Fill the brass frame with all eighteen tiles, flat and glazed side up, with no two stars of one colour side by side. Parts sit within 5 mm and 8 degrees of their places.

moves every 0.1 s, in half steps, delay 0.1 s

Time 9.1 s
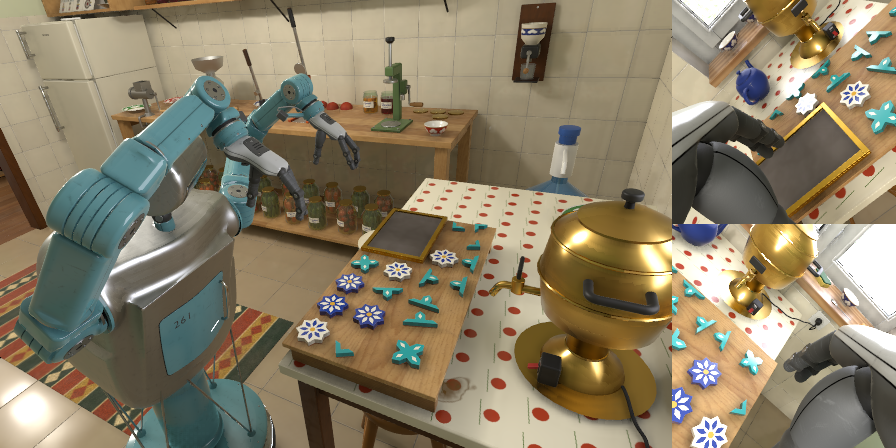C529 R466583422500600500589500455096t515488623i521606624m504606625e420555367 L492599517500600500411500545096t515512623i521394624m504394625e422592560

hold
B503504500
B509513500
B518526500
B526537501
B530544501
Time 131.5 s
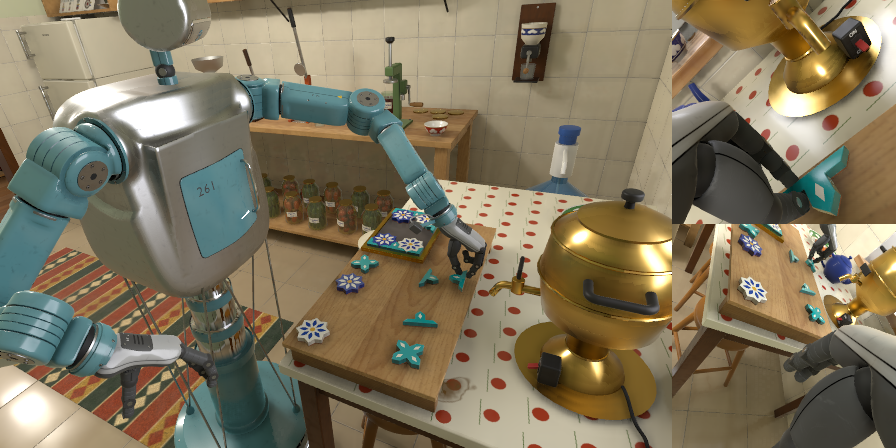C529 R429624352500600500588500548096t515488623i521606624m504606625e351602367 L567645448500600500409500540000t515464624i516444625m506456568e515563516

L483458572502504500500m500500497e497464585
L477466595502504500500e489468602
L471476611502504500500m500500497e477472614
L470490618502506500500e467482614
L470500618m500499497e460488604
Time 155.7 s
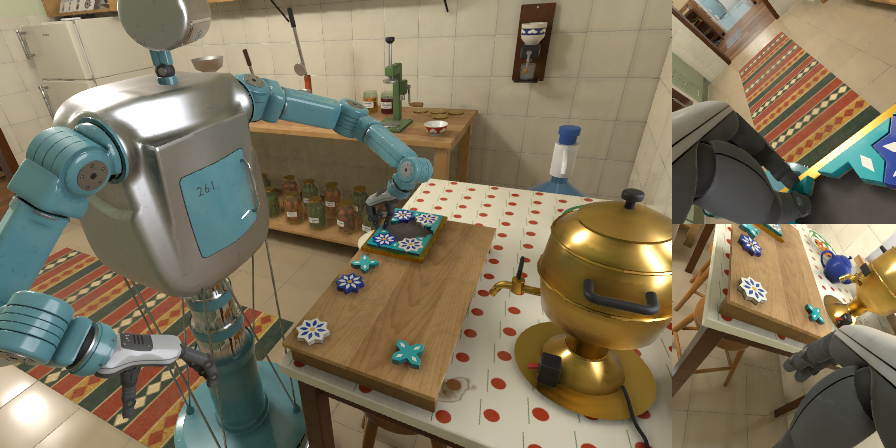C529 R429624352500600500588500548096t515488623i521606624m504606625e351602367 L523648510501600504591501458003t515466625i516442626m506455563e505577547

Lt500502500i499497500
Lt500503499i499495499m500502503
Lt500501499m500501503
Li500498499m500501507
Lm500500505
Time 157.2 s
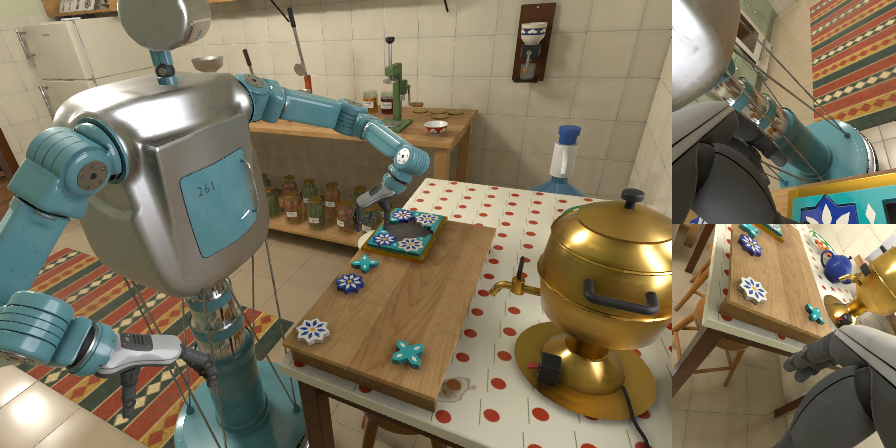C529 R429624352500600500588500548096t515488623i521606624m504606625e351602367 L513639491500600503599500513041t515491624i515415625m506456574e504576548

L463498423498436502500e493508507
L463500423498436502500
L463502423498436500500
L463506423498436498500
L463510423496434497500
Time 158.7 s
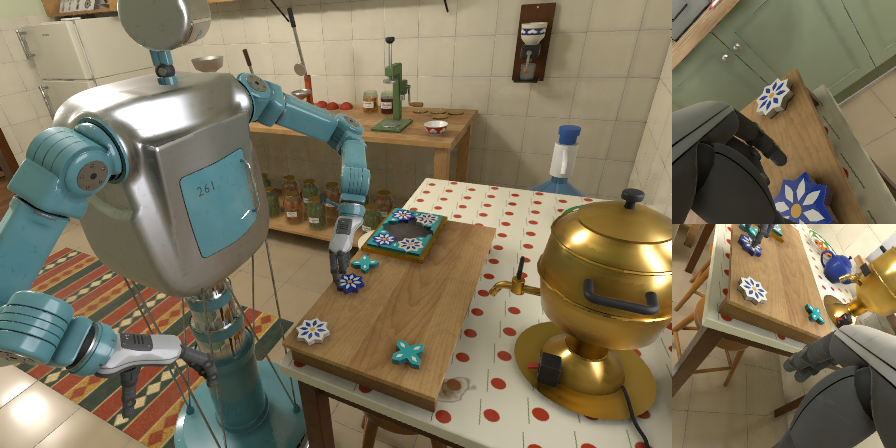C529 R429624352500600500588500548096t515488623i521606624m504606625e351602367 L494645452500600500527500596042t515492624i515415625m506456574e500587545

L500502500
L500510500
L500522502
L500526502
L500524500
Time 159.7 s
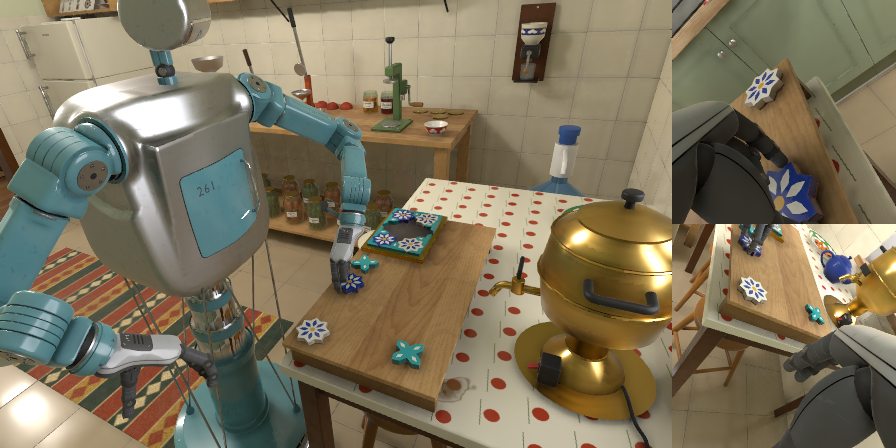C529 R429624352500600500588500548096t515488623i521606624m504606625e351602367 L494651452500600500527500596035t515487624i515419625m506456574e499590544

L500500500t500497500i500505500
Lt500497500i500505500
Lt500496500
Lt501490499i501510499m500500497
L500498500t501484498i502515498
L500490500m500500497
L502478502t501483497i502517497m500500497
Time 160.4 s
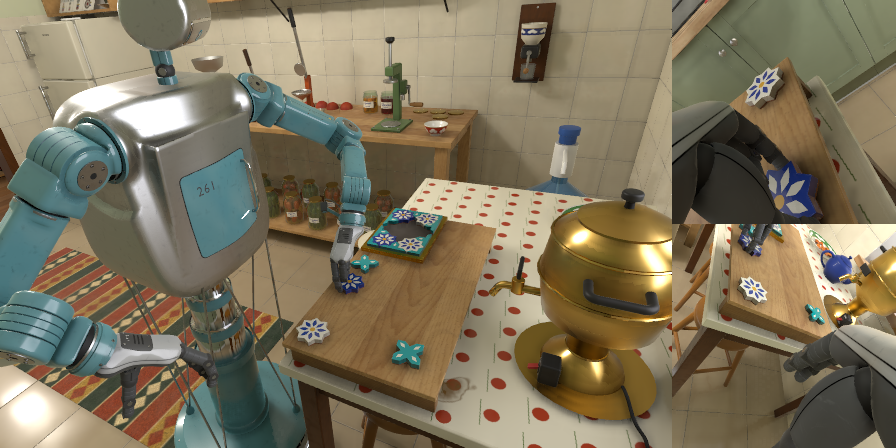C529 R429624352500600500588500548096t515488623i521606624m504606625e351602367 L494651452499600500527500596031t515485624i515423626m506456571e499590545

L509472508500502500500m500500497
L517468518500504498500m500500497
L534464535500506498500m500500497
L550462553500506498500
L566466568498508498500m500500497
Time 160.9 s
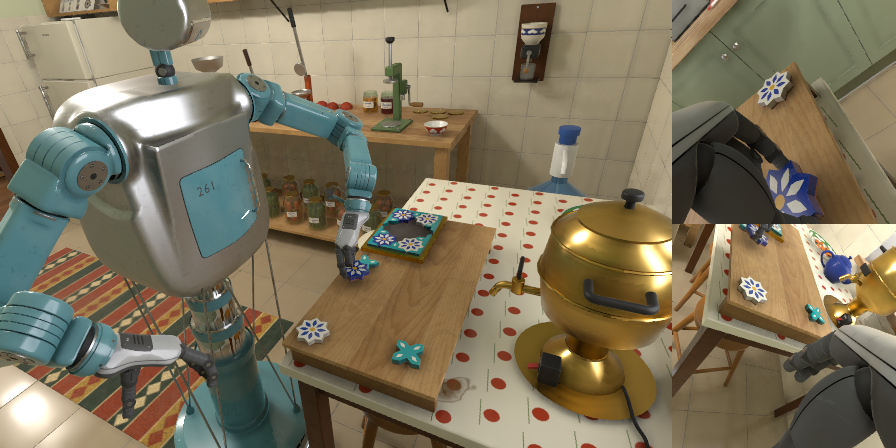C529 R429624352500600500588500548096t515488623i521606624m504606625e351602367 L501642459501600500530500595030t515485624i515423625m507456566e500583551

L576474579498508498500
L581482584500508498500
L582488586500510498500m500499498e491466533
L582494586498510498500e493472525
L582500586498510498500
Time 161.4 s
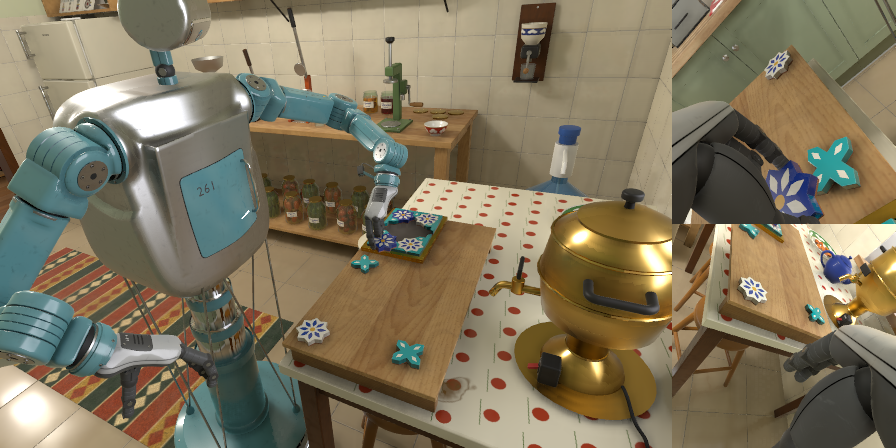C529 R429624352500600500588500548096t515488623i521606624m504606625e351602367 L522638480502600498538501593031t515485624i515423625m507455563e497573561

L582506586500510498500
L581512584501510496500
L573518574501508496500
L559522563500508498500
L542522545500506498500
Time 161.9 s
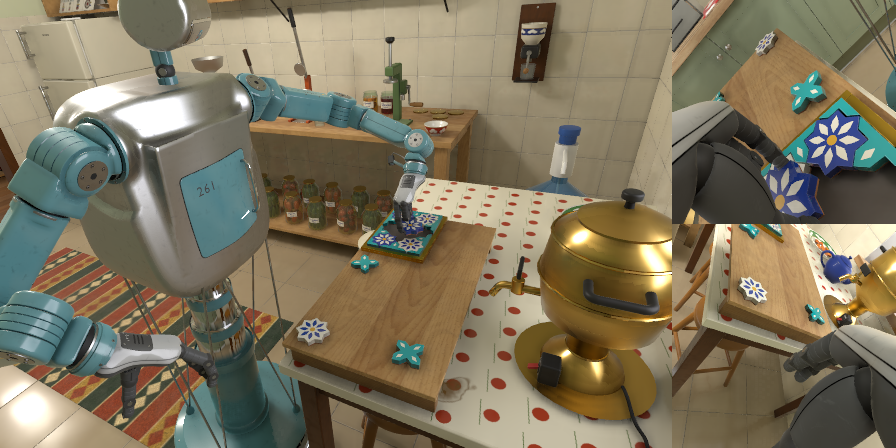C529 R429624352500600500588500548096t515488623i521606624m504606625e351602367 L541641501504600497545501589031t515485624i515423625m507455563e498574560

L527518528
L514512513500502498500
hold
hold
hold
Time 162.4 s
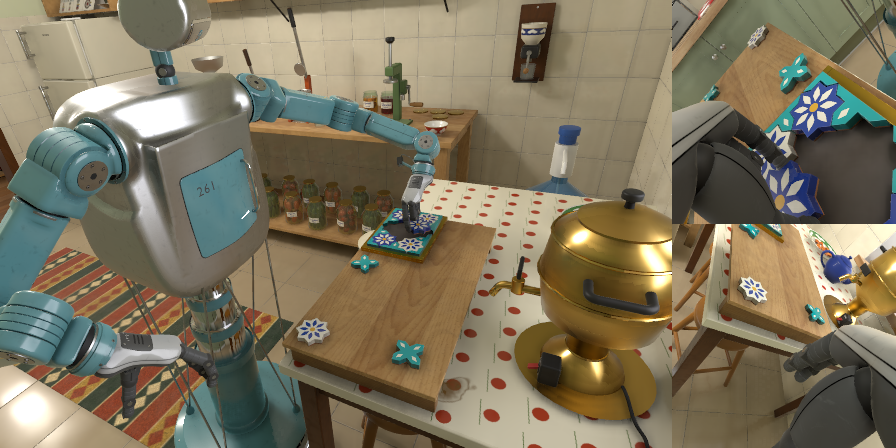C529 R429624352500600500588500548096t515488623i521606624m504606625e351602367 L545644504505600497547501588031t515485624i515423625m507455563e499576558

L500502500
L502506500500498500500
L502508500
L500508500
L500512500
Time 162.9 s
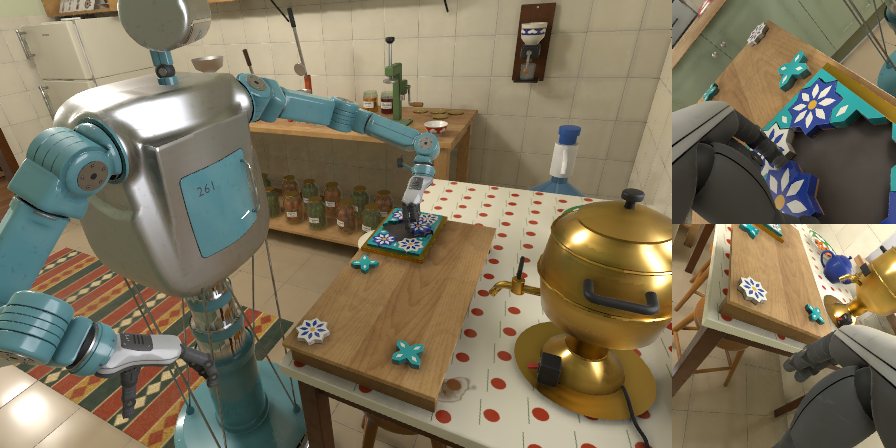C529 R429624352500600500588500548096t515488623i521606624m504606625e351602367 L545645504505600497546500589031t515485624i515423625m507455563e499576558

L500514500t502484498i501517497
L500514500
L500512500
L503508496
L507502495
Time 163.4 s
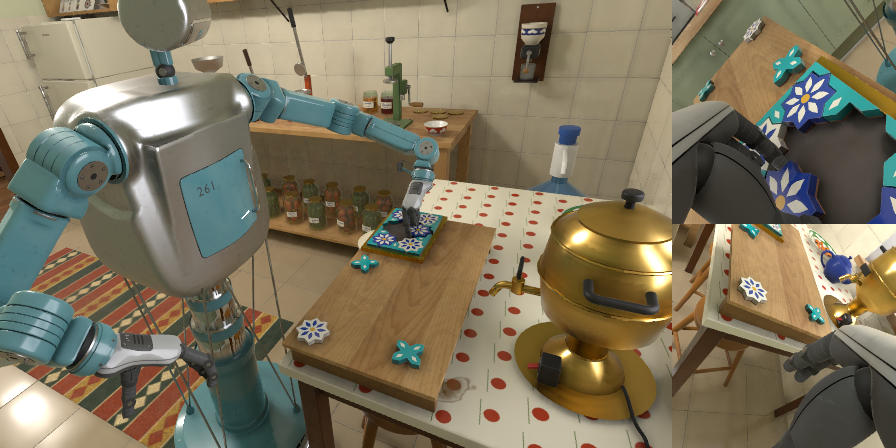C529 R429624352500600500588500548096t515488623i521606624m504606625e351602367 L546649504505600497546500589031t516485624i515423625m507455563e499578556

hold
hold
L500500500
hold
hold
hold
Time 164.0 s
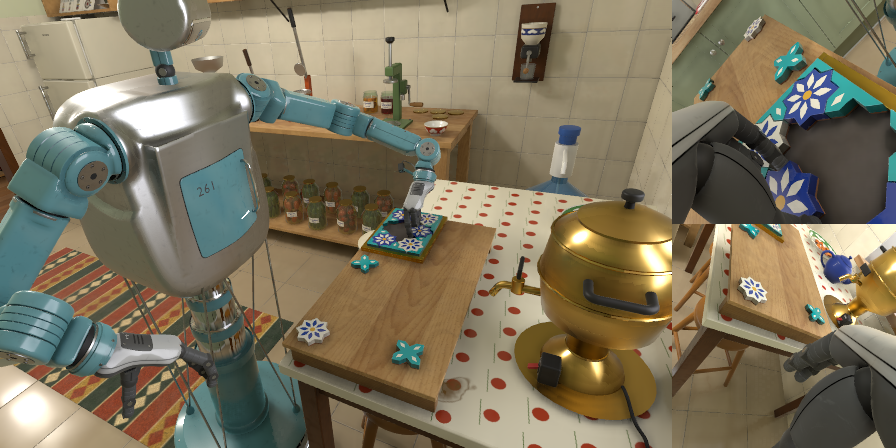C529 R429624352500600500588500548096t515488623i521606624m504606625e351602367 L546649504505600497546500589031t516485624i515423625m507455563e499578555

Lt500487498i501513498
Lt500496500i500504500
Lt500501500i500499500
Lt500501500i500499500
Lt500502500i500498500
Lt500502500i500498500
Lt500504500i500496500
Lt500503500m500501502
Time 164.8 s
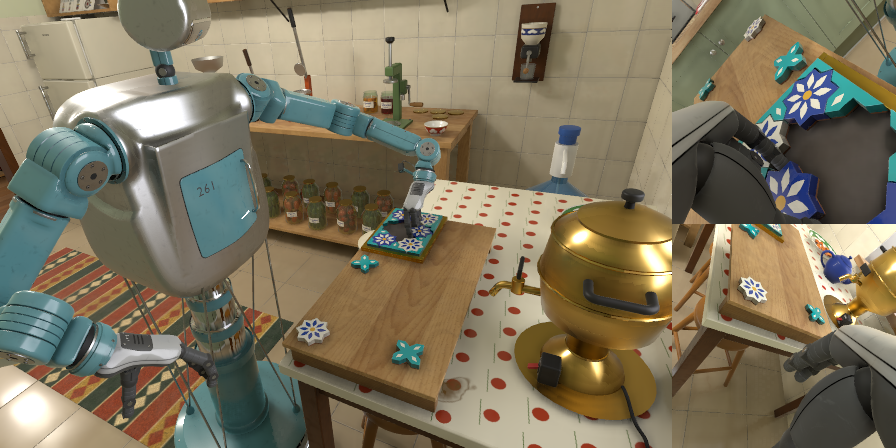C529 R429624352500600500588500548096t515488623i521606624m504606625e351602367 L546649504505600497546500589036t516488624i514419626m507455563e499578555

Lt500501500m500501506
Lt499500500m500502507
L500498500m500501507
L500484500i501500500m500500505
L498470498t500502500i501498500m500499504
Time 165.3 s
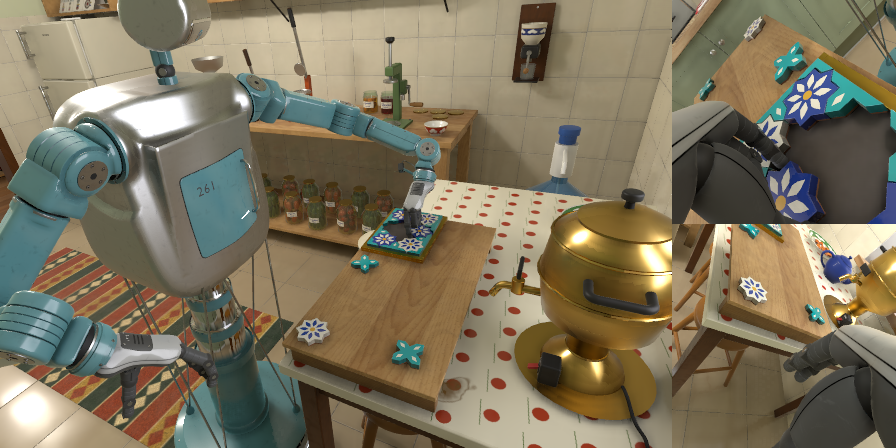C529 R429624352500600500588500548096t515488623i521606624m504606625e351602367 L546648504505600497546500589038t515490624i514417626m507457571e499578556

L486468479500498500500e499480514
L470476457500496500500
L453480431500494502500
L440484412500492502500
L432486401500492502500
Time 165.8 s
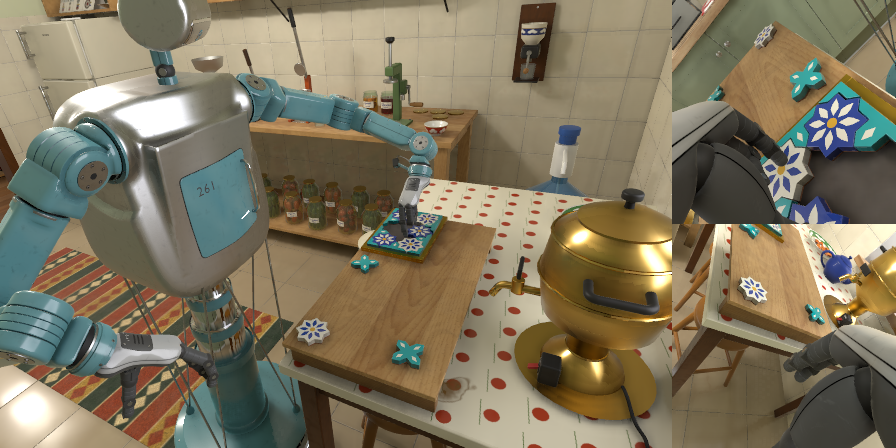C529 R429624352500600500588500548096t515488623i521606624m504606625e351602367 L539641493505600497543500590041t515492624i515415626m506456574e499575559

L427490395502492502500
L426492393502492502500e516510471
L426494391500490502500e520512461
L426496391500490502500
L426498393500492502500
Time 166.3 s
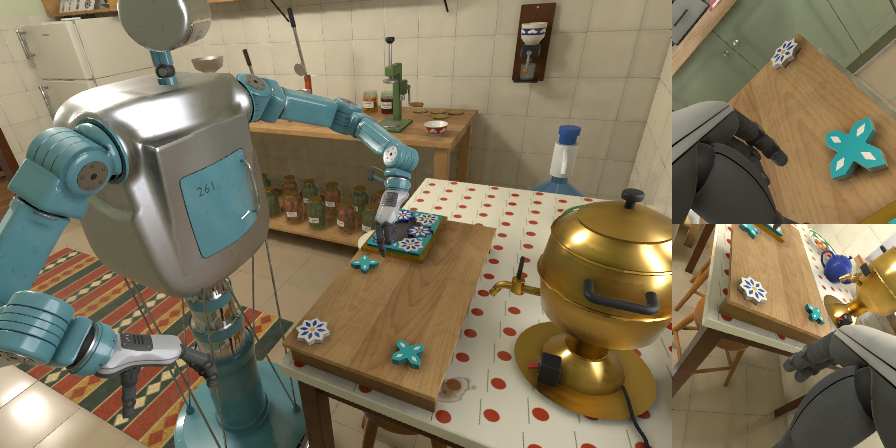C529 R429624352500600500588500548096t515488623i521606624m504606625e351602367 L520639466504600499536500593041t515492624i515415626m506456574e503578550

L426500391500492502500
L426502391499490504500
L426504393499490504500
L426506393500490502500
L426510393500490502500
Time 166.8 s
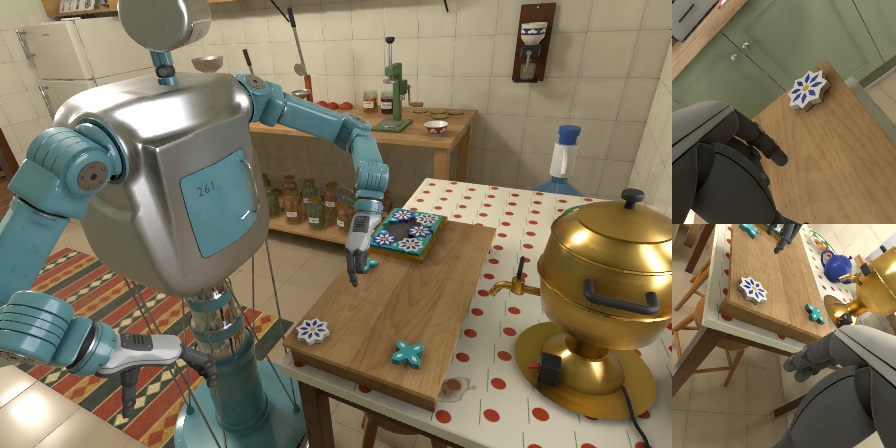C529 R429624352500600500588500548096t515488623i521606624m504606625e351602366 L500640437501600500528500596041t515492624i515415626m506456574e506587529

L427514395500490502500e492530398
L435516407500492502500
L447516422500494500500
L461518443500496500500
L475516462500496500500
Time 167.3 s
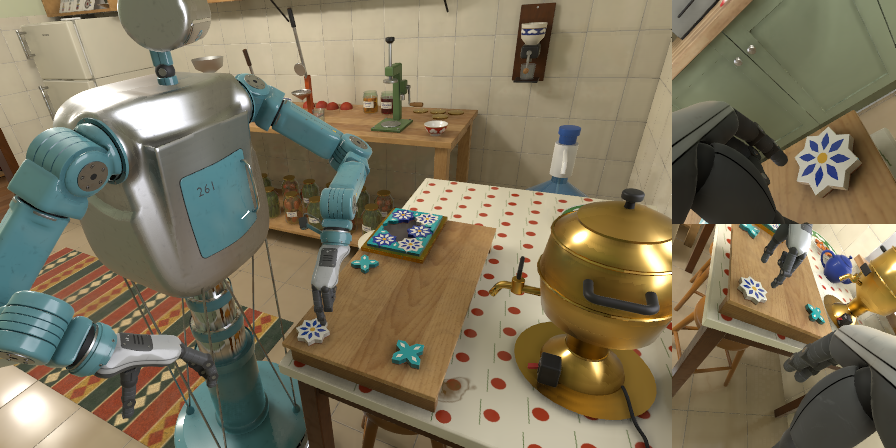C529 R429624352500600500588500548096t515488623i521606624m504606625e351602367 L483644413500600500521500598041t515492624i515415626m506456574e502594506

L489510483
L497502495
L500500500
hold
hold
L500512500
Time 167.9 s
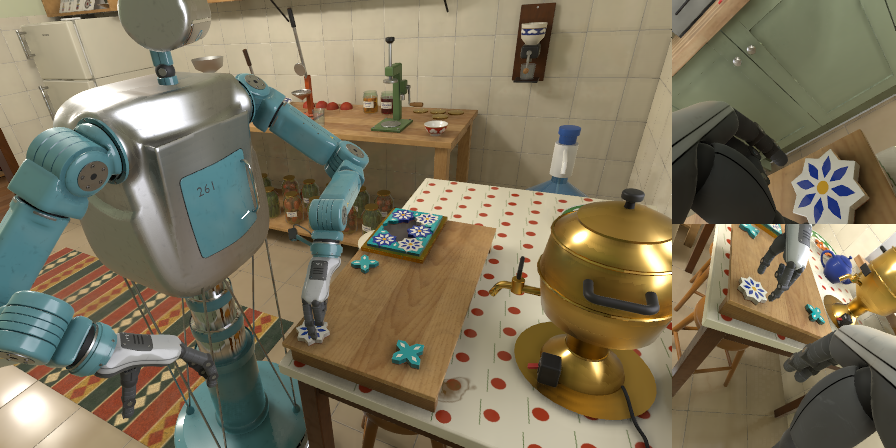C529 R429624352500600500588500548096t515488623i521606624m504606625e351602367 L481645410500600500520500598041t515492624i515415626m506456574e501595504

L500522502
L500526502
L502524500
L500518500
L500510500t500497500i500502500
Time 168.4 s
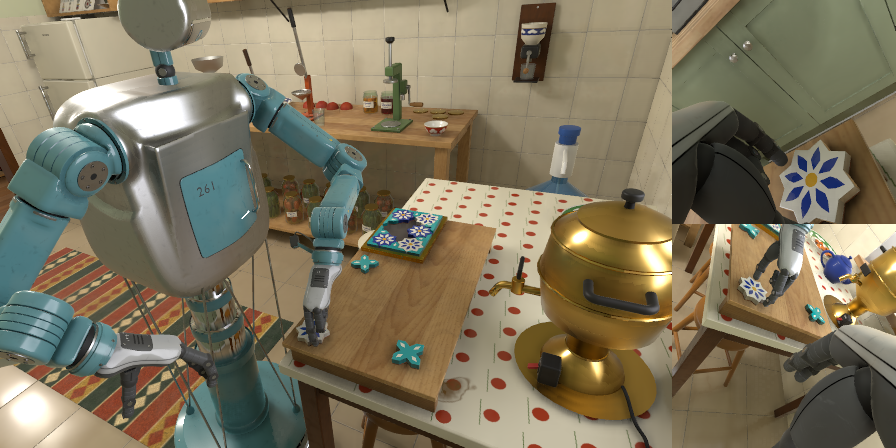C529 R429624352500600500588500548096t515488623i521606624m504606625e351602367 L481651410500600500520500598041t515492624i515415626m506456574e499597504

L500504500t500495500i500505500
hold
Lt500496500i500505500
Lt500497500i500505500
Lt500497500i500505500
Lt500498500i500503500
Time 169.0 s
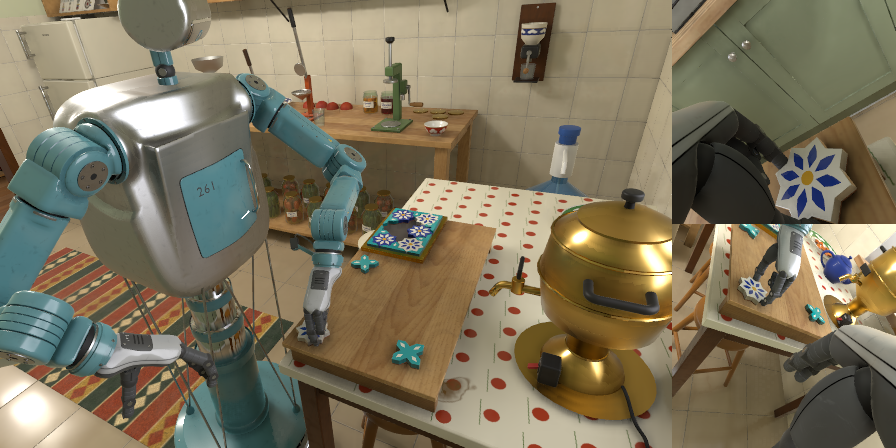C529 R429624352500600500588500548096t515488623i521606624m504606625e351602367 L481651410500600500520500598033t515487625i515422626m506456574e499598504

Lt501492499i501508499m500500498
Lt501486498i501514498m500500497
Lt501485498i501515498m500500497
L500498500t501483497i502517497m500500497
L500490500i502517497m500500497
L502480502m500500497
L508474512500502502500m500500497
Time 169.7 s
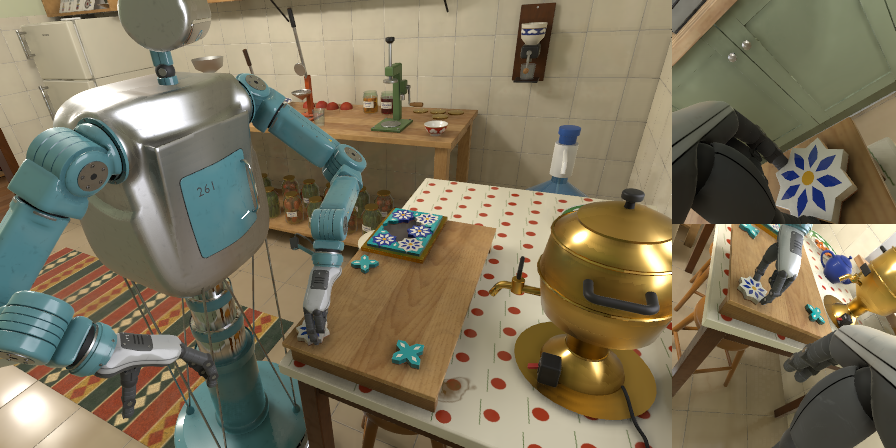C529 R429624352500600500588500548096t515488623i521606624m504606625e351602367 L481650410500600500520500598030t515485624i516423626m507456569e499597504

L515472526
L527470546500504502500m500500497
L537468567500506500500
L548470587500508502500m500500497
L553474599502508502500
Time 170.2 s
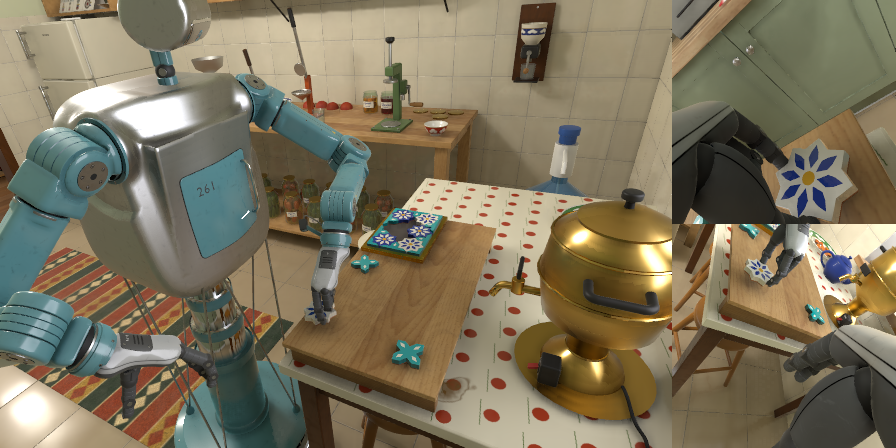C529 R429624352500600500588500548096t515488623i521606624m504606625e351602367 L488643422499600500524500597030t515485624i516423626m507456565e505591518

L557480603502508502500
L558484604502508502500m500499499
L558488604502508502500
L558492606502508502500e489458584
L558496606502510502500
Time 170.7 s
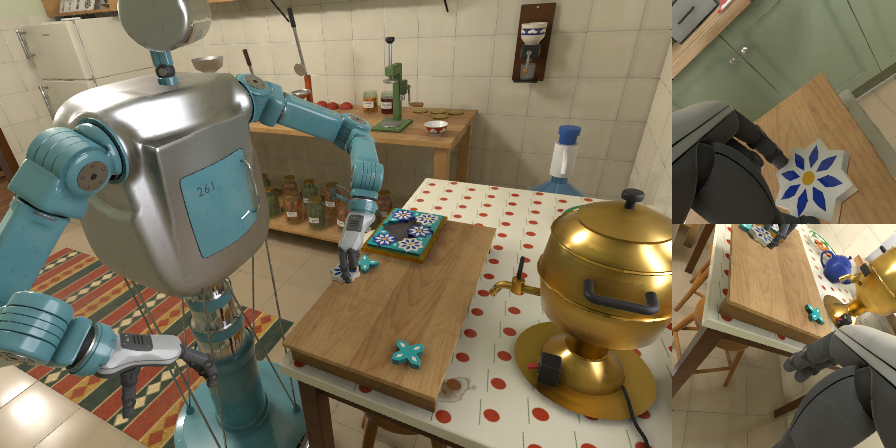C529 R429624352500600500588500548096t515488623i521606624m504606625e351602367 L503638449498600500531500595031t515485624i516423626m507455563e504582543

L560498606502510502500
L558502606502508502500
L560502604502508502500
L558504604502508502500
L558506606502508500500
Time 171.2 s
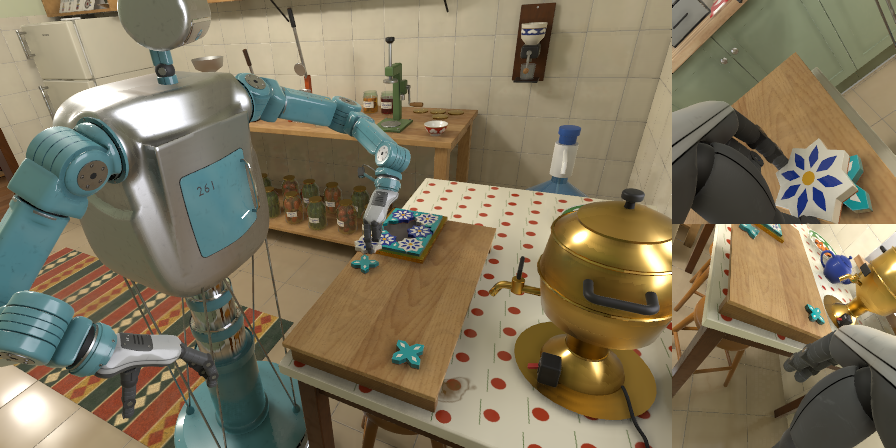C529 R429624352500600500588500548096t515488623i521606624m504606625e351602367 L518638476496600501538501593031t515485624i516423626m507455563e499575559

L558512606502510500500
L559514602502510500500
L551516592502508502500e499492506
L541518578502506500500
L532516555502504500500
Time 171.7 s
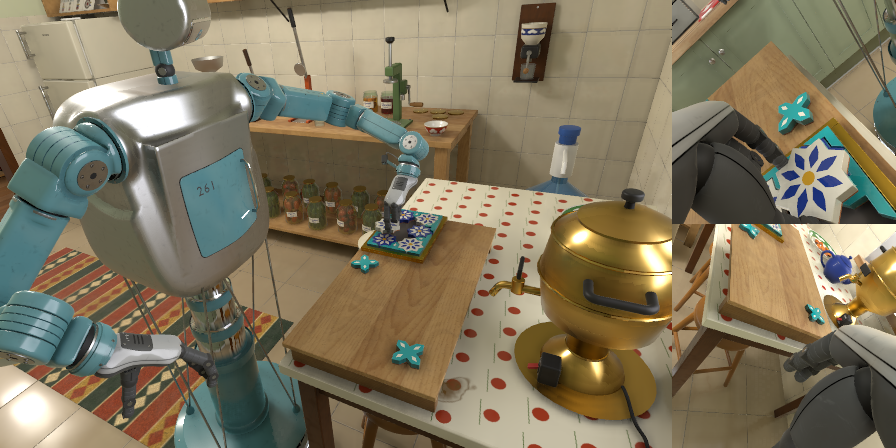C529 R429624352500600500588500548096t515488623i521606624m504606625e351602367 L533641502494600502544501590031t515485624i516423626m507455563e497572563

L521514535502504500500
L511508517
hold
hold
L500500500
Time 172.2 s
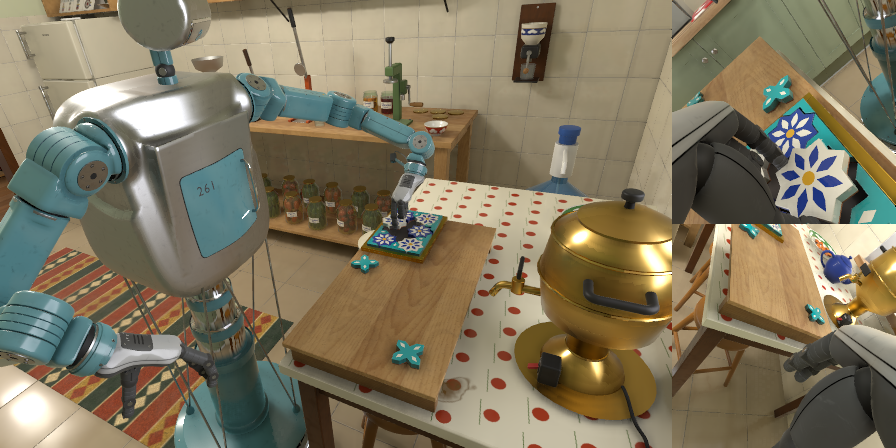C529 R429624352500600500588500548096t515488623i521606624m504606625e351602367 L537644509494600503547500589031t515485624i516423626m507455563e497573562

L500500500
L500502500
L500504500498498498500
L500508500
L500508500
L500510500
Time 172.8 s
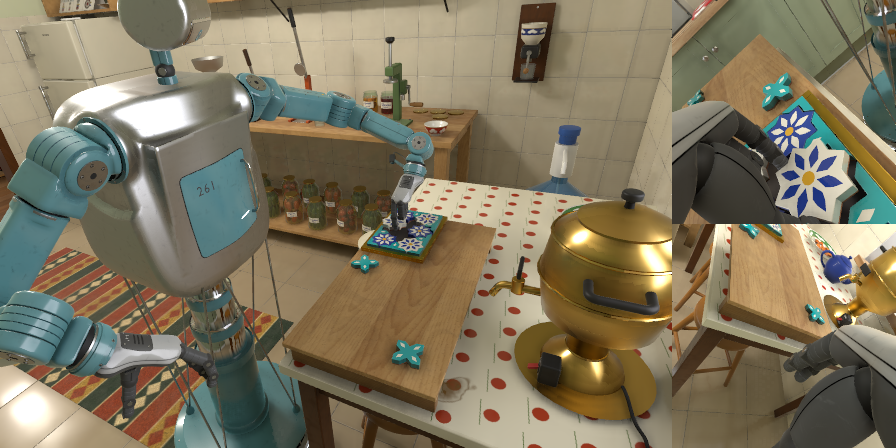C529 R429624352500600500588500548096t515488623i521606624m504606625e351602367 L537645509496600502546500589031t515485624i516423626m507455563e497574562

L500514500
L500514500
L500512500
L498510500
L498506502
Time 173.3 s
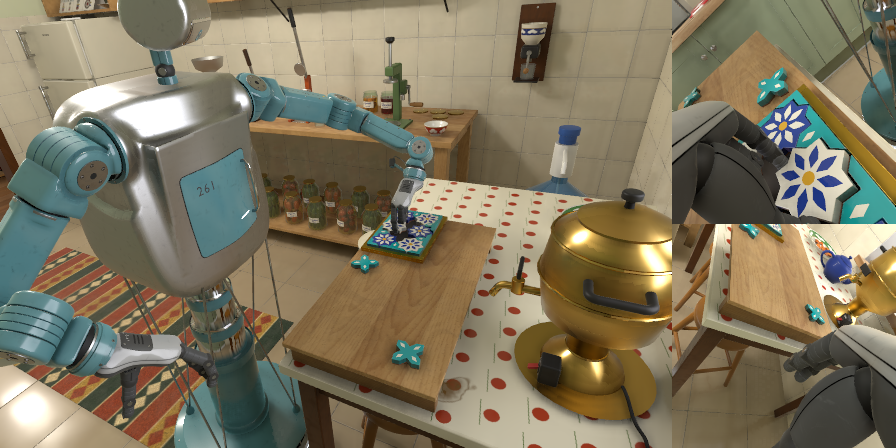C529 R429624352500600500588500548096t515488623i521606624m504606625e351602367 L537648509496600502546500589031t515485624i516423626m507455563e497575561

L498502502
hold
hold
hold
L500500500t500492499i500509499
Lt501500500i500501500
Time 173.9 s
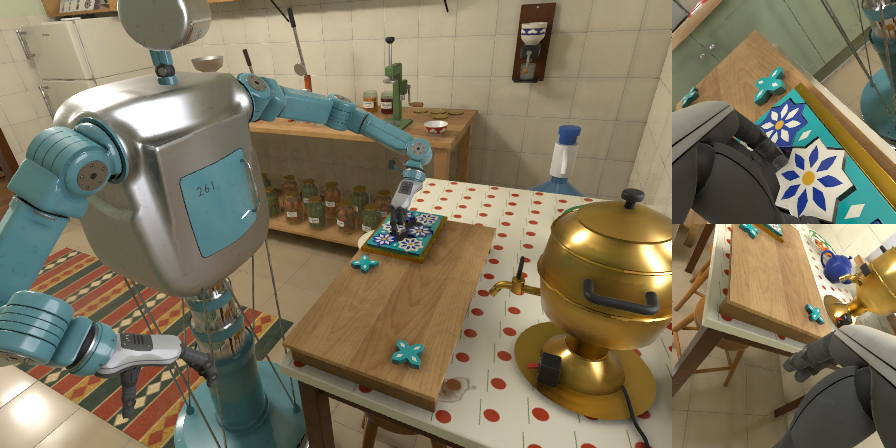C529 R429624352500600500588500548096t515488623i521606624m504606625e351602367 L536649509496600502546500589031t515485624i516423626m507455563e497575561

Lt500501500i500499500
Lt500501500i500498500
Lt500501500i501498500
Lt500502500i501497500
Lt500503500i500497500
Lt500502500m500501503
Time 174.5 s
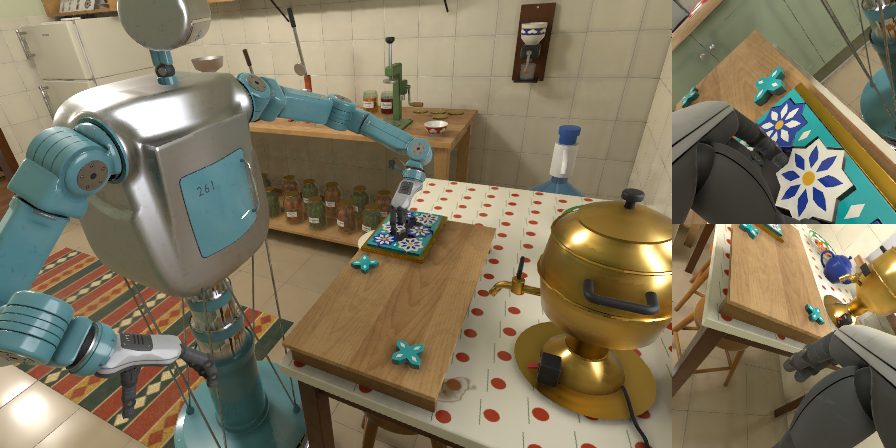C529 R429624352500600500588500548096t515488623i521606624m504606625e351602367 L536649509496600502546500589037t515489624i516418626m507455563e497575561

Lm500501506
Lm500500506
L500492500m500500506
L500476500m500500506
L498468487500498500500t500494500i500505500
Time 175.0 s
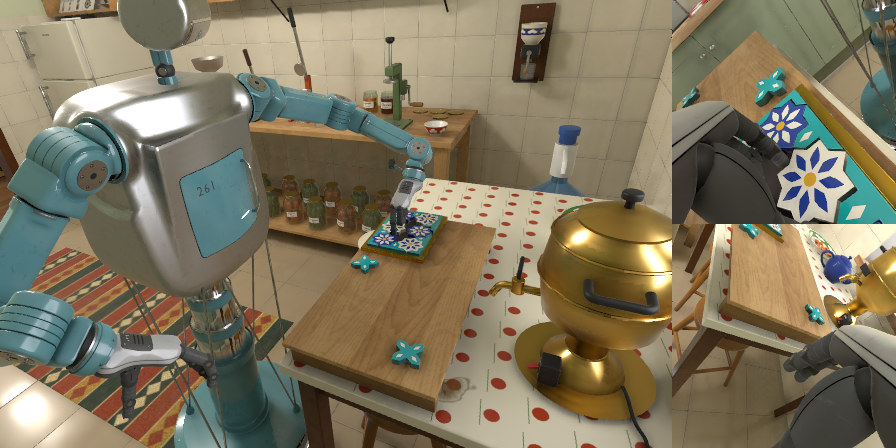C529 R429624352500600500588500548096t515488623i521606624m504606625e351602367 L536647509496600502546500589038t516490624i516417626m507456572e497574562

L497472463500492500500t500488500i500511500
L496478432500484500500t500488500i500512500
L495480403498478500500t500498500i500502500
L495484385498474498500t500493499i500507498m500500498e520506469
L493488374498472498500t500498500i500502500m500500501e526508460
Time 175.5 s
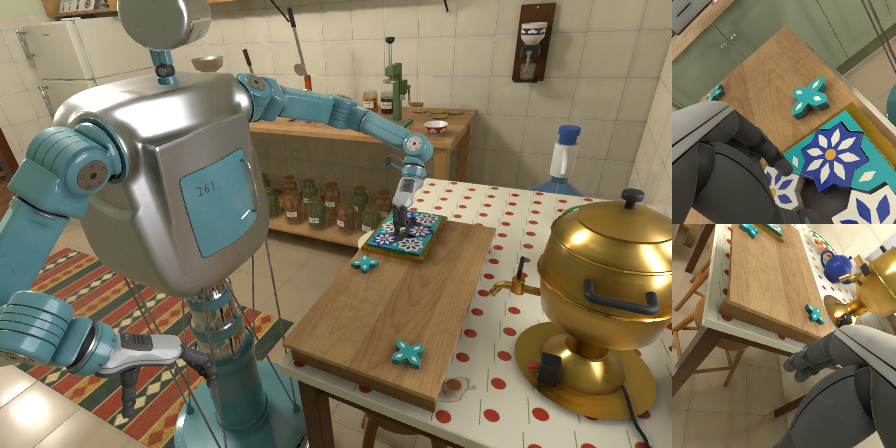C529 R429624352500600500588500548096t515488623i521606624m504606625e351602367 L535641490496600501532500595022t516479624i516428625m507456573e499574558

L492490370498470498500t500501500i499500500
L492492368500470500500t500497500i500505500m499500500
L494494368498470500500t500499500i500501500m499500500
L492498368498470498500t500495499i501505499
L492500370498470498500t499500500i500498500m500500501
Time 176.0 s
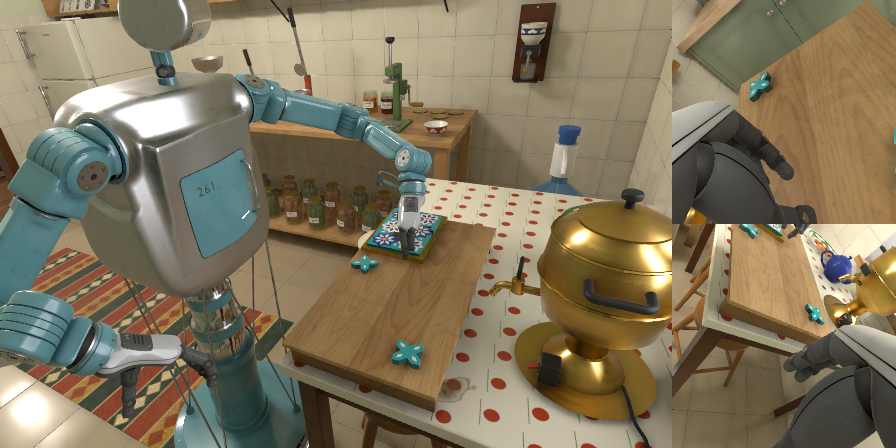C529 R429624352500600500588500548096t515488623i521606624m504606625e351602366 L533639455497600500506500600016t516475624i516432625m506457574e506579541

L492500370500470498500e523510405
L494504370500470498500t500502501e517508397
L494506368500470498500
L494508368498470498500
L494512370500470498500
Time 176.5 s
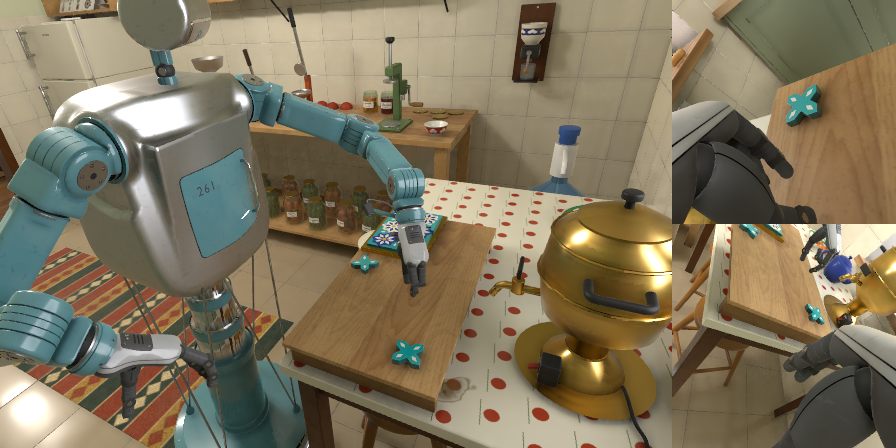C529 R429624352500600500588500548096t515488623i521606624m504606625e351602367 L531640421498600500480500598018t515476625i516431625m506456574e509582513

L494516378500470498500
L495518393500474498500
L496520418500480498500
L497518444500486498500
L500516469500490498500
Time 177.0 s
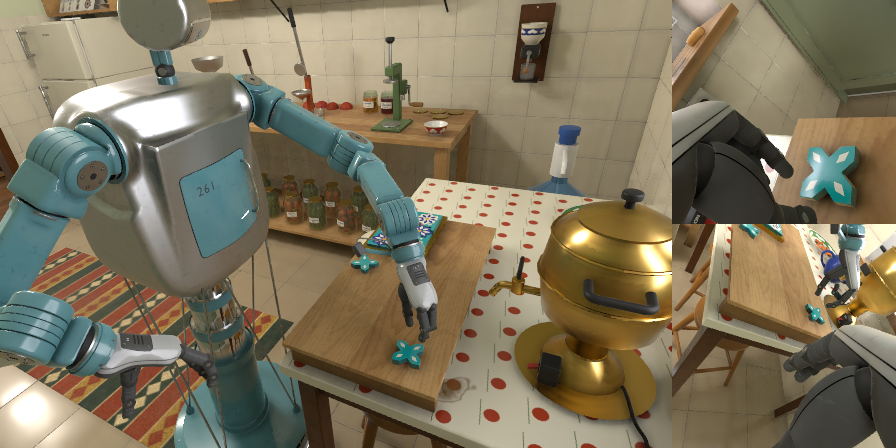C529 R429624352500600500588500548096t515488623i521606624m504606625e351602367 L529644395499600500461500592018t515476625i516431625m506456575e502584487

L500508488
hold
hold
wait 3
L500502502
hold
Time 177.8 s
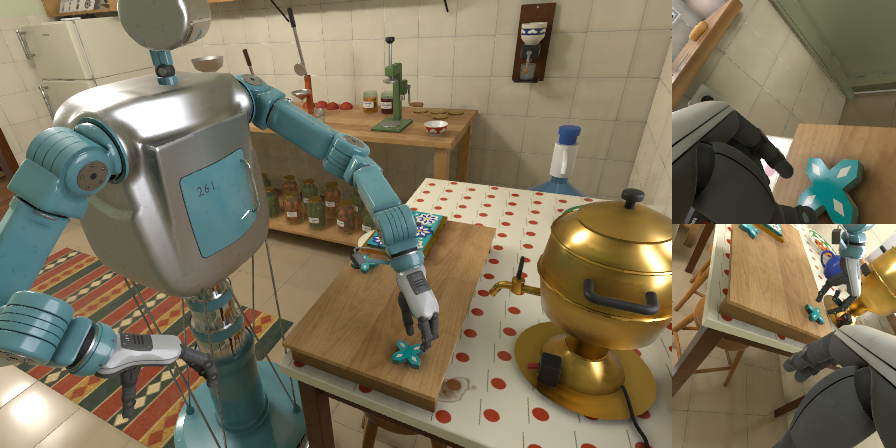C529 R429624352500600500588500548096t515488623i521606624m504606625e351602367 L529645394500600500459500591018t515476625i516431625m506456575e501584485

L500502500
hold
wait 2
L500510500
L500522500
L500528500
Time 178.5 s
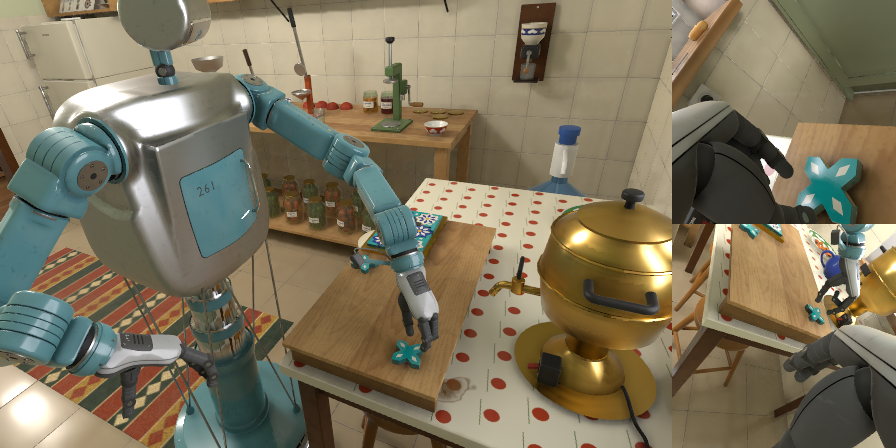C529 R429624352500600500588500548096t515488623i521606624m504606625e351602367 L529647394500600500459500591018t515476625i516431625m506456575e500585484

L500524500
L500518500
L500510500t500496500i500502500
L500504500t500494500i500504500
Lt500494500
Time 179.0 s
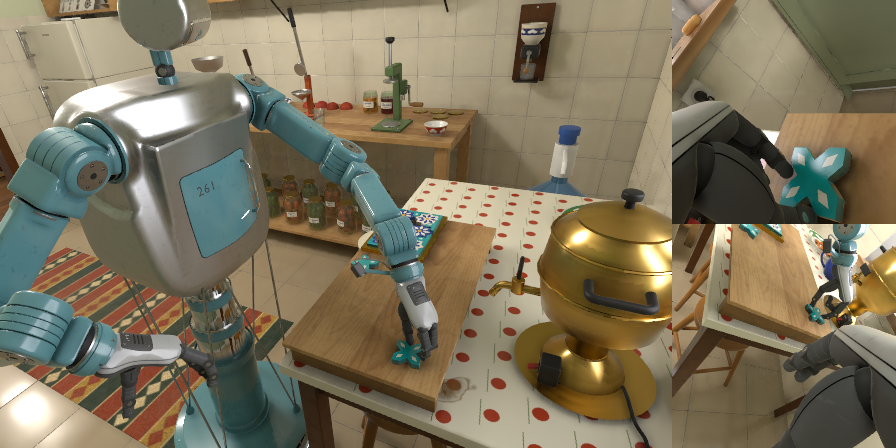C529 R429624352500600500588500548096t515488623i521606624m504606625e351602367 L529651394500600500459500591016t515475625i516431625m506456574e498586483

Lt500495500i500504500
Lt500495500i500504500
Lt500495500i500504500
Lt500498499i500501499
Lt500495498i500505498m500500498
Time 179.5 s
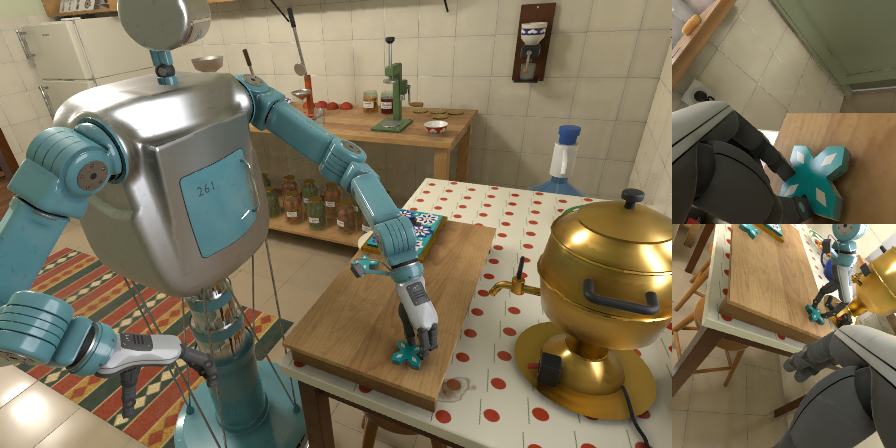C529 R429624352500600500588500548096t515488623i521606624m504606625e351602367 L529651394500600500459500591008t515469625i516435626m506456574e498586483

L502498500t500494498i500506498m500500497
L502490500m500500497
L502480502m500500497
L501474516500498500500m500500497e521488527
L503472535500494500500m500500497
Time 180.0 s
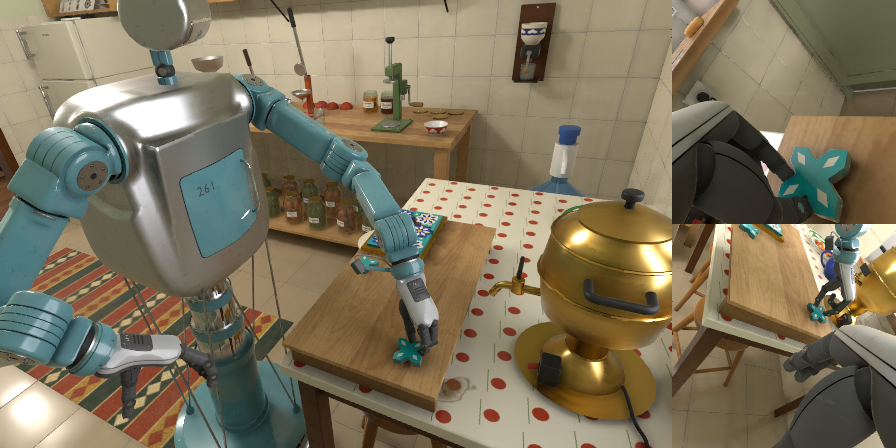C529 R429624352500600500588500548096t515488623i521606624m504606625e351602367 L530648395500600500458500591007t515468624i515436625m506456570e501585486

L508472561500490500500
L513470586500486498500m500500497
L517472609502482498500
L516476624502482498500m500500497
L516482630502480498500e512490623
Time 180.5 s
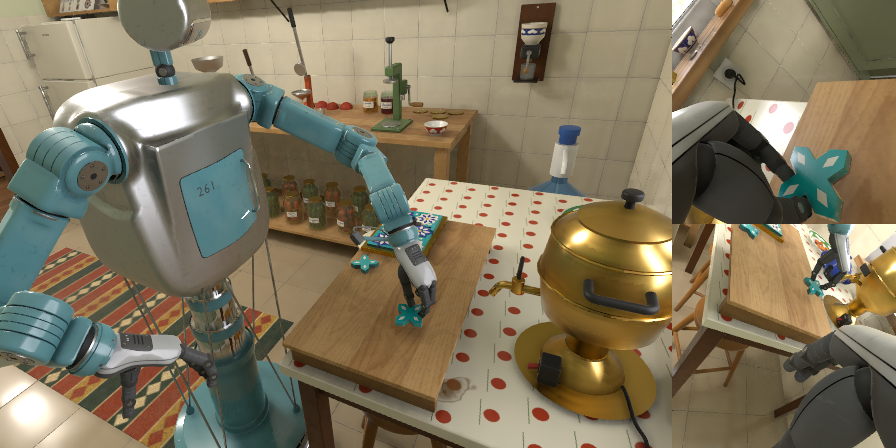C529 R429624352500600500588500548096t515488623i521606624m504606625e351602367 L533641419502600500447501585007t515468624i515436625m506456566e508585511

L518486632502480500500e504486619
L518492632502480500500e493484617
L518494632502480498500e483482613
L518494630502480498500e476476607
L518498632502480500500e471472604
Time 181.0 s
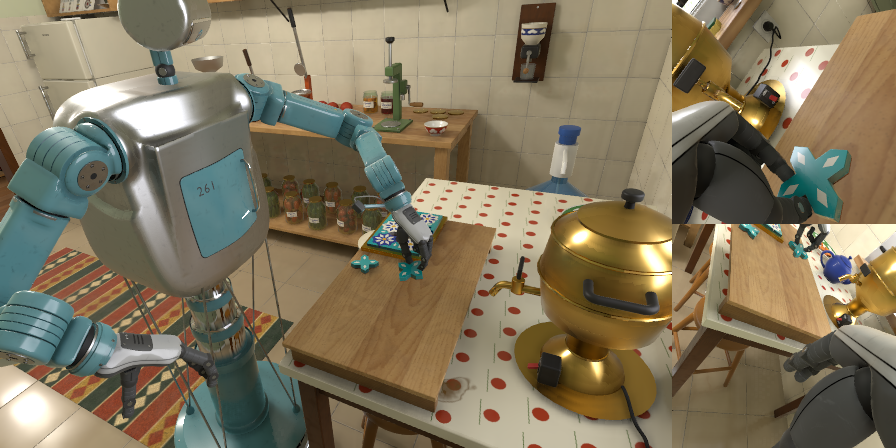C529 R429624352500600500588500548096t515488623i521606624m504606625e351602367 L538638453503600502432501573007t515468624i515436625m506456565e506580541

L518500632502480500500
L518500630502480498500
L518502630504480499500
L518504632504480499500
L518506630502480498500
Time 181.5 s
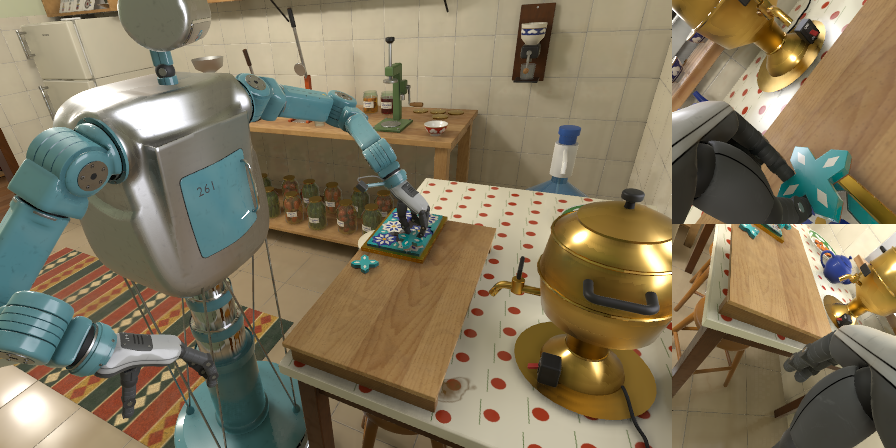C529 R429624352500600500588500548096t515488623i521606624m504606625e351602367 L543638488504600505420500560007t515468624i515436625m506456565e495571566

L519506628502482498500
L517508616502482500500
L515510599502484500500
L510510571502488500500
L507508548502494498500
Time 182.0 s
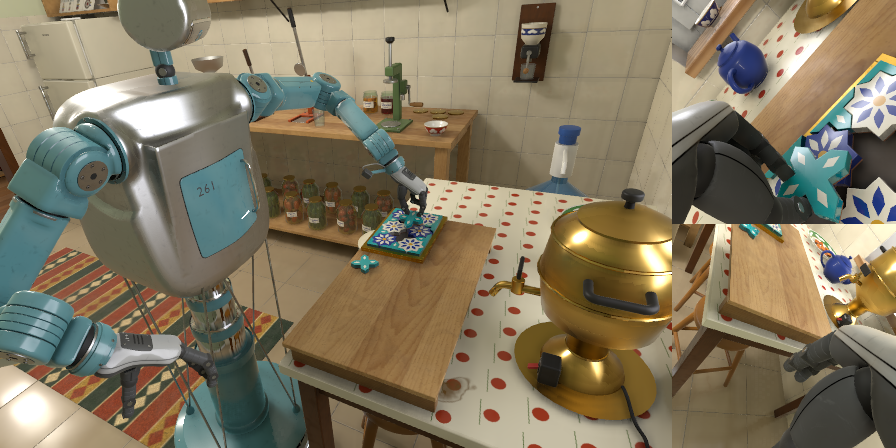C529 R429624352500600500588500548096t515488623i521606624m504606625e351602367 L547640515504600506412500548007t515468624i515436625m506456565e485561577

L503506523
L500502508500498500500
hold
hold
hold
L498502500500498500500
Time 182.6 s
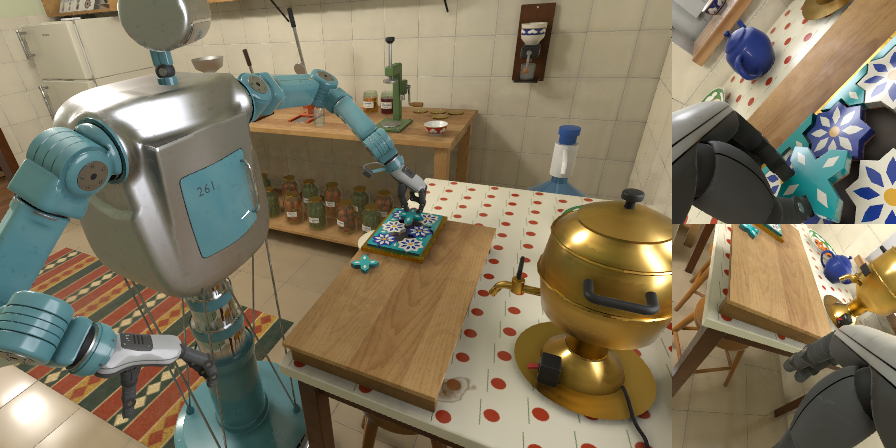C529 R429624352500600500588500548096t515488623i521606624m504606625e351602367 L547641519504600507411500546007t515468624i515436625m506456565e484560578

L496506499500496500500
L498506500
L500506500
L500508500
L500512500
